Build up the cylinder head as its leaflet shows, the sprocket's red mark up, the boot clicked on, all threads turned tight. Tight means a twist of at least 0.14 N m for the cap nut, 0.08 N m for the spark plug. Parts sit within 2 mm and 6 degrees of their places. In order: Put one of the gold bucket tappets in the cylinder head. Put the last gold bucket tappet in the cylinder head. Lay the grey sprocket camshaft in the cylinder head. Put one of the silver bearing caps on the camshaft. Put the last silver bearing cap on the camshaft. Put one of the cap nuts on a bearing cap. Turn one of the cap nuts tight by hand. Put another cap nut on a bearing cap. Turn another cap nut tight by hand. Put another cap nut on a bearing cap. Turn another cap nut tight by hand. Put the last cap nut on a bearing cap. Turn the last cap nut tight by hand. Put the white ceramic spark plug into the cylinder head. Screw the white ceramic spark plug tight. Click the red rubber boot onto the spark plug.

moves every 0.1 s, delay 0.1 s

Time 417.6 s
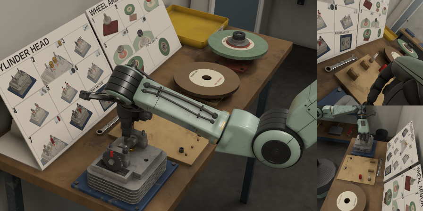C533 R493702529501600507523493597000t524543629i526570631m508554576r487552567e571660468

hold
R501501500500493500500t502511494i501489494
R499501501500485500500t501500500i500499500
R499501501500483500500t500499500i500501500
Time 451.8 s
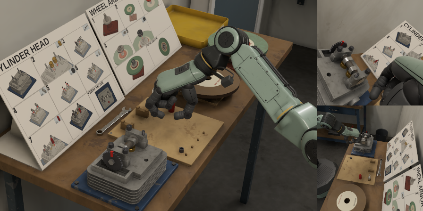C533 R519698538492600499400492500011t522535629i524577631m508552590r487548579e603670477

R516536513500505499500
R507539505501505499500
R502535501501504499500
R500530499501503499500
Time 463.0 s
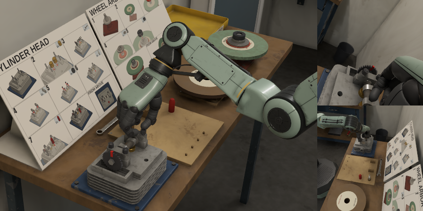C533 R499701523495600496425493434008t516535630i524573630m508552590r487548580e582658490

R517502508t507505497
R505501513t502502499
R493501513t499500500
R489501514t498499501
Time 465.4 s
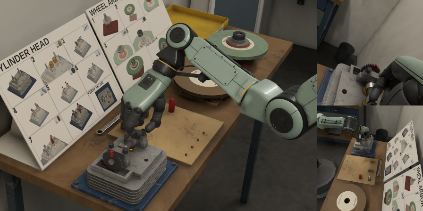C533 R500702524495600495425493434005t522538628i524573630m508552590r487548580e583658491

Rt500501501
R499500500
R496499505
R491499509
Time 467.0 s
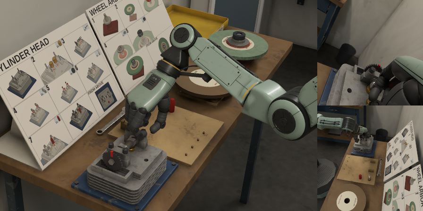C533 R503702524495600494426493433005t524540628i525575631m508552590r487548580e584659491

R484501506i499497499
R484499490i500496498
R495497484i500499499
R507498486
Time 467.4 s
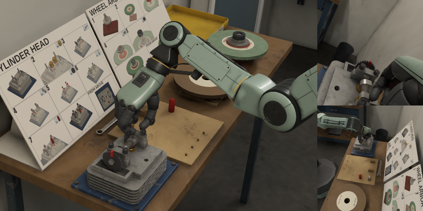C533 R497702525495600495425493434006t520538628i524573630m508552590r487548580e580656492

R511500487
R512501487t507502500
R517503496t509504499
R516503508t507505498
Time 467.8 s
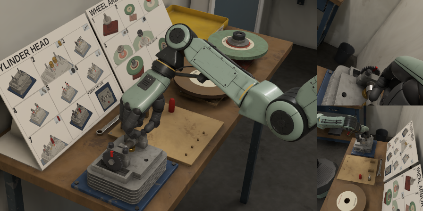C533 R501702522495600495426493434008t521536630i524574630m508552590r487548580e583659489

R505502513t502502499
R493501513t499500500
R490500514i500499500
R490499515
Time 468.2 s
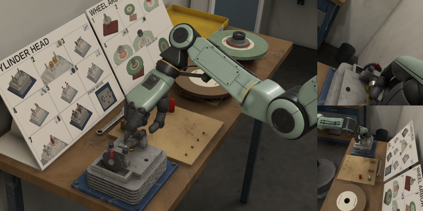C533 R502703526495600495426493433006t524540628i524577631m508552590r487548580e584659491

R487499502t499499500
R485498488i500496499
R494498484t499500500i500499500
R506500487
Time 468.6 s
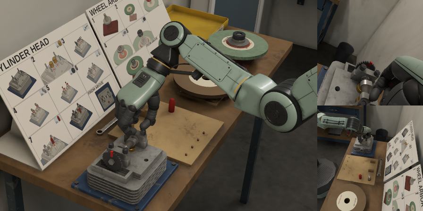C533 R496702526495600495425493434005t522538629i524573630m508552590r487548580e580656493

R511501487
R513501487t506502500
R517503496t509503499
R517503507t509505498
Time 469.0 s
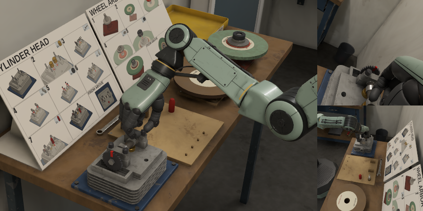C533 R501702522495600495426493434008t520536630i524573631m508552590r487548580e583659489

R505501512t502502499
R493501513t499500500
R489500515i500501500
R488500517
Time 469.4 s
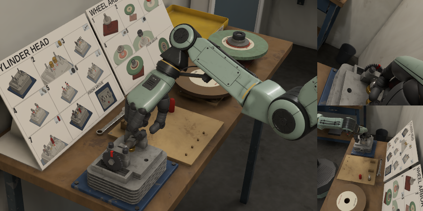C533 R503702525495600495426493433005t523540628i524576631m508552590r487548580e584659491

R486501504i500497499
R485499489i500496499
R494497484i500498500
R507498486i500499500
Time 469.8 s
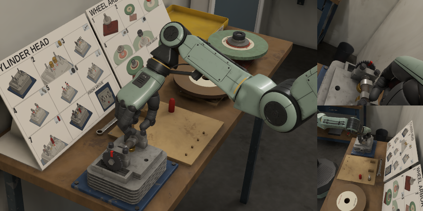C533 R496702526495600495426493434005t522539629i524573630m508552590r487548580e580656493

R511500487t502501500i500501500
R512501487
R517503496t509504499
R517503508t508505498
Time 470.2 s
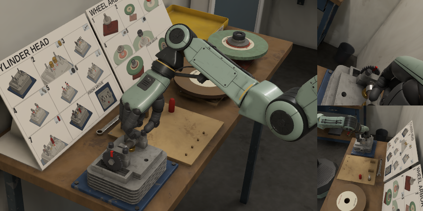C533 R501702522495600495426493434008t520536630i524574630m508552590r487548580e583659489

R505501512t502503499
R493500512t499500500
R490500514t498499500
R487499517t498499500
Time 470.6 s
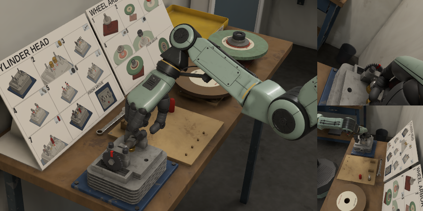C533 R503703524496600494426493433004t524540629i525573629m508552590r487548580e584659491

R479499510
R474498501i498500501
R489501493
R506500489
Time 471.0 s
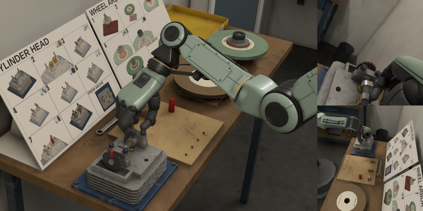C533 R496703526495600495426493433005t522539629i524574631m508552590r487548580e580656493

R512497485
R512498485t503501500
R516502496t508503499
R516504509t507505498
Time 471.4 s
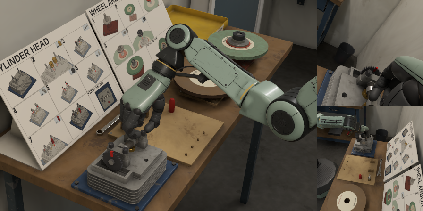C533 R501702522495600495426493434008t520536630i524574631m508552590r487548580e583659490

R505502513t502502499
R493500512500499500500
R489499514500496500500t499500500
R488499516501493500500t499499500
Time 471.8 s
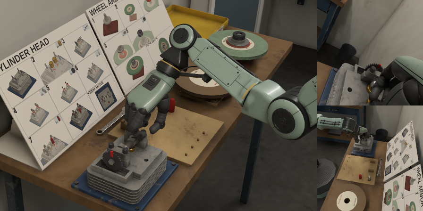C533 R503703524495600494427493432005t524540628i524575630m508552590r487548580e584659491

R489499508501489501500i499498500
R496502493499486499500
R501501490500491500500i500496499
R502498493
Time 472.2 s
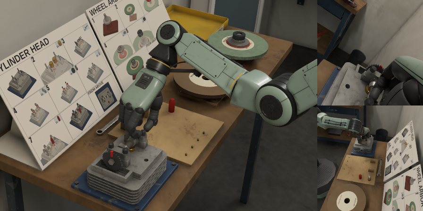C533 R500703525496600494440493420005t523539628i524574631m508552590r487548580e578654495

R501498496500499500500i500500499
Ri500501500
hold
hold
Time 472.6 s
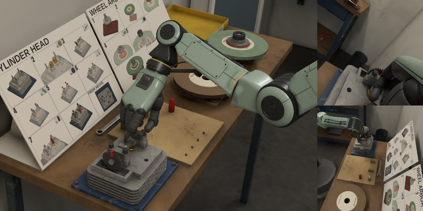C533 R500703524496600494441493420005t523539628i524574630m508552590r487548580e578653495

R495499504500504500500
R491498507500508500500
R490498503500513500500
R492499496500515500500
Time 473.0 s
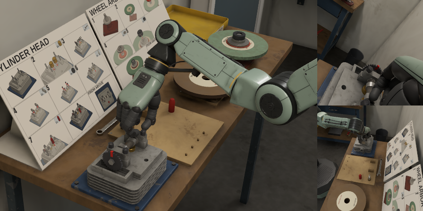C533 R498702526496600494434493425005t523539628i524574631m508552590r487548580e577653496

R501500492500510500500
R509500491
R511500487t502502500
R512500486500500500500t505502500
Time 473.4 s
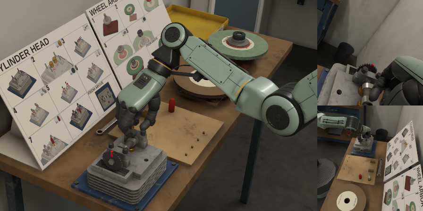C533 R498702524495600495425493434007t516537629i524574631m508552590r487548580e581657492

R517502495t509503499
R521503506t511505499
R508501512t506504499
R494501512500499500500t501500500
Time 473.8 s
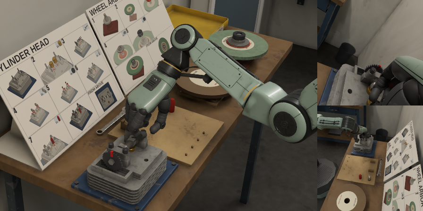C533 R504702524495600495426493434004t523540629i524574631m508552590r487548580e585660490

R488501513500496500500t499499500
R487500516501493500500
R490499508501489501500i499498500
R492499498501487501500
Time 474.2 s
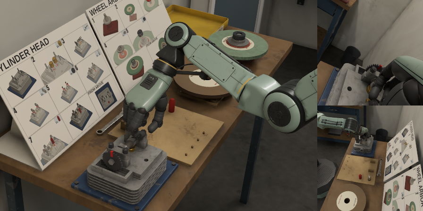C533 R502703525496600494435493425005t523540628i525575631m508552590r487548580e580655494

R493500497500492500500i499498500
R497500498i499499500
R500499497500499500500
hold
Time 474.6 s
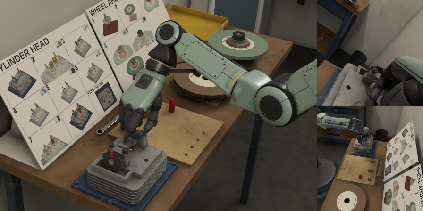C533 R500703525496600494440493420004t523539628i524573631m508552590r487548580e578654495

hold
R500501500t499500500
R499501500500501500500i500501500
R500500500500506500500
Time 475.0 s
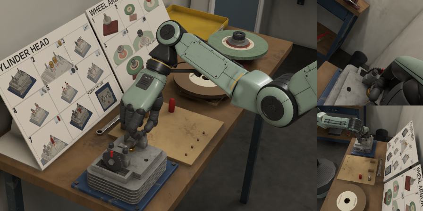C533 R500703524496600494441493420005t522539629i524573631m508552590r487548580e578654495

R501500499500512500500
R501500499500514500500
R500500500500514500500
R499500501500514500500
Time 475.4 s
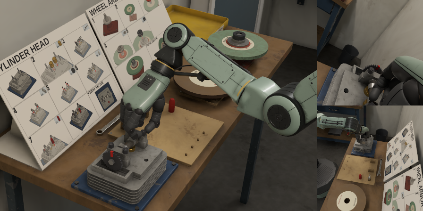C533 R500703524495600495428493431005t522539629i524574631m508552590r487548580e581657492

R500500500500513500500
R500500500500508500500
R500500500500503500500t501500500
hold
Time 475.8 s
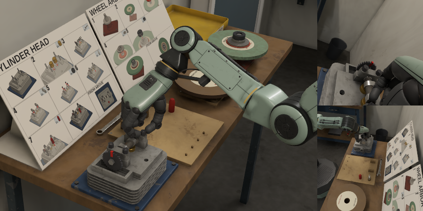C533 R500703524495600496418493443005t522539629i524574631m508552590r487548580e585661488

hold
hold
Rt500502500i500498500
R500501500t499500500i501495500
Ri501495500
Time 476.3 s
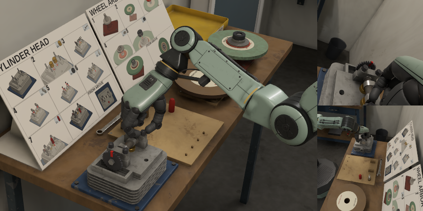C533 R500703524495600496418493443005t523539629i524574631m508552590r487548580e585661488

Rt500499500i501495500
Ri500495500
Rt500503499i500497498m500500499
Rt502512495i502490494m500500497r500501497
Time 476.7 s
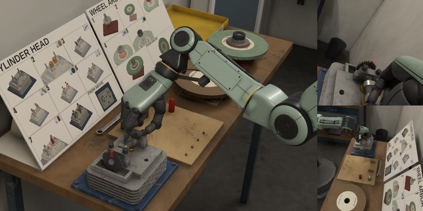C533 R500703524495600496418493443003t522538629i525568631m508552590r487548580e585661488

Rt502519490i503484489m500499496r500500496
Rt503520489i504482488m500500496
R500499500t502521489i503481488m500500496r500500497
Rm500500496r500500497
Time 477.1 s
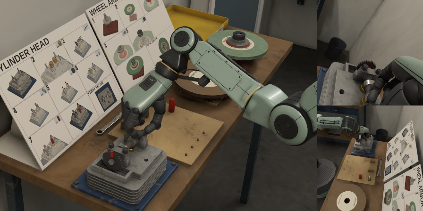C533 R500703524495600496418493444000t522541628i526567630m508552585r487548576e585661488

Rt503521489m500500496r500500497
R499500501500501500500m500500496r500501497
R500500501500505500500m500500496r500501497
R500500500500510500500
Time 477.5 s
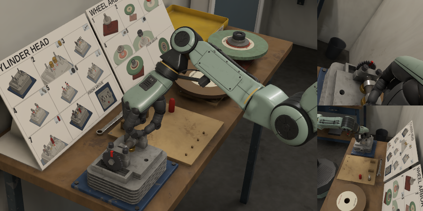C533 R500703524495600496417493445000t522541629i524567631m508552580r487549572e585661488

R500500500500513500500m500501497r500501497
R500500500500513501500
R500500500500513500500
R500500500500513500500m500501499r500501498
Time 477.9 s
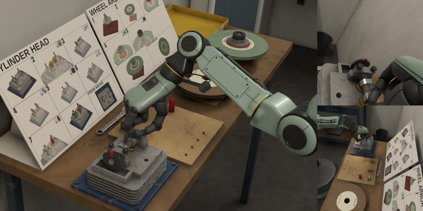C533 R500703524493600497408493461000t520541628i525568631m508553577r487550569e589664484

R500500500501510500500
R500500501501506500500
R499500502500505500500
R499500503500506500500
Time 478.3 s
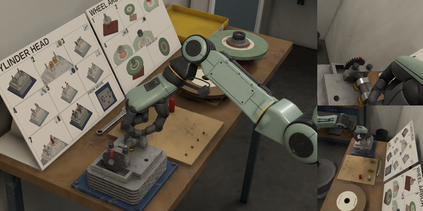C533 R500703524493600498404493473001t518541629i525568631m508554576r487551567e592666480

R499500504500506499500
R499500504500505499500t508521488
R499500505501505500500
R499500506501505500500
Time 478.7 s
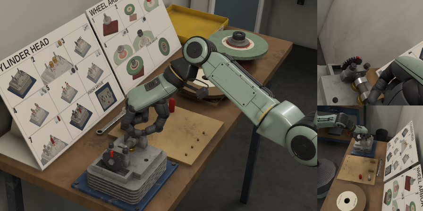C533 R500703524493600498402493480001t518541629i525568631m508554576r487551567e593667479

R499500506500504500500
R499500507500504500500
hold
R499500508501502500500
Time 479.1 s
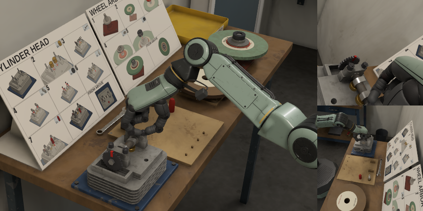C533 R500703525493600498401493485001t521541629i525568631m508554576r487551567e594667478

R499500506
hold
R499500505500501500500
hold
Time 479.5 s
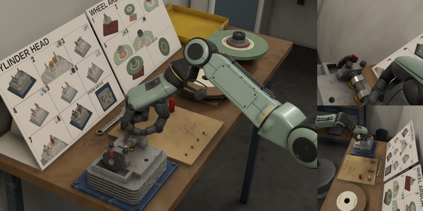C533 R500703526493600499401493486001t523540629i524567631m508554576r487551567e594667478

hold
R500500502500493500500t502511495i502490495
R500500498500485500500t499500500i500499500
R500500498499483500500t500499500i500501500
R500500499499485500500t500499500
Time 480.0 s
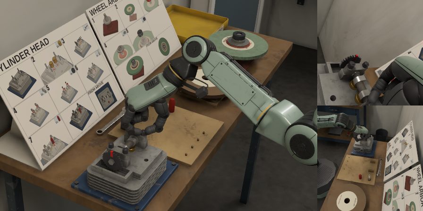C533 R500703525493600499403493476002t523540629i525568631m508554576r487551567e592666480

R500500500500489500500t500499500i500501500
R500500500500493500500t500498500i500501500
Rt500494500i499505499m500500501r500500501
Rt500495500i499508499m500499506r500498506
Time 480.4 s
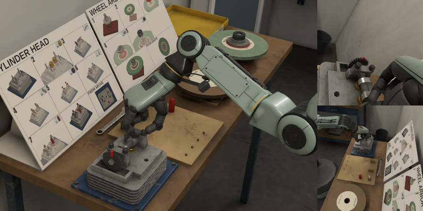C533 R500703525494600497409493459005t523538629i524570632m508554576r487551567e589664484

Rt499498500i499506500m500498509
Rt500502500i500502500m500498509r500499506
Rt500503500m500500507r500499507
R498499505r500499506
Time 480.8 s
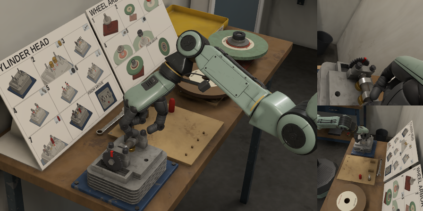C533 R500703525494600497409493459010t522535629i523577631m508552585r487549573e589664484

R496498510m500501503
R492498505
R490499497r500500501
R497499491
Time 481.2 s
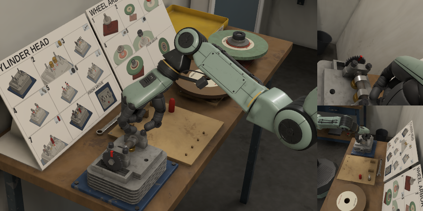C533 R498702527494600497409493459009t523537629i524576631m508552589r487548579e587662486

R506499488
R508500485
R508501484t505502499
R515502491t509503499
